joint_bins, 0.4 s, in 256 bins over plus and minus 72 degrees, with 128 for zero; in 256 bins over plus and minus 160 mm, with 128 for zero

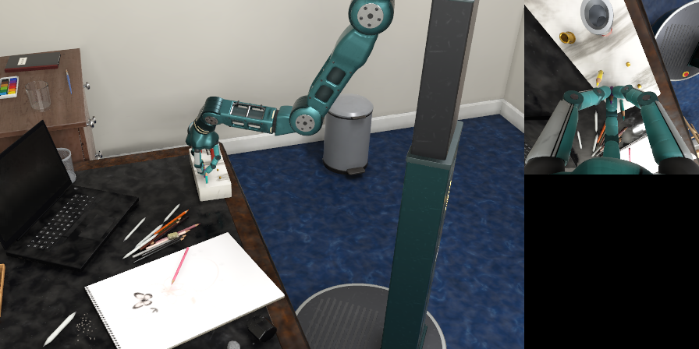R joints -10 20 76 -25 -64 -139, 548 42 76, 0 0 -100, -90 44 0, 4, tips 0 -11 152, 9 5 152, -9 5 152. Torso joints 743. Base. Camera -239 1485 1145, 32 -77 -56, -93 -37 -1

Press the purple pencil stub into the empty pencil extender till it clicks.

128 128 136 129 121 124 0 128 133 125 122 125 124 134 125 124 128 128 128 128
